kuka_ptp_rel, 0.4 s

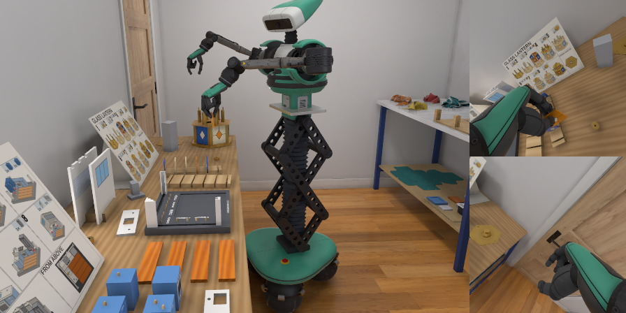R joints 106 100 -82 116 82 -77 25, 399 -451 340, 0 0 -100, 99 -15 0, 19, tips 15 24 124, 15 71 125, 6 43 74, -10 40 66, -22 39 59. L joints 106 73 -106 122 66 -60 50, 471 240 221, 0 0 -100, -99 12 0, 0, tips 15 -39 124, 23 -53 126, 7 -53 125, -10 -38 58, -22 -42 51. Torso joints 370. Base. Camera 822 1744 513, -27 -92 -30, -96 29 -2

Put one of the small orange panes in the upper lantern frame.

R: PTP_REL {A1 -0.04, A2 0.09, A3 0.04, A4 0.05, A5 0.03, A6 0.03, A7 -0.03}
R: GRIP(18.6)
L: PTP_REL {A1 0.42, A2 -17.30, A3 3.91, A4 0.75, A5 -2.65, A6 -10.74, A7 20.00}
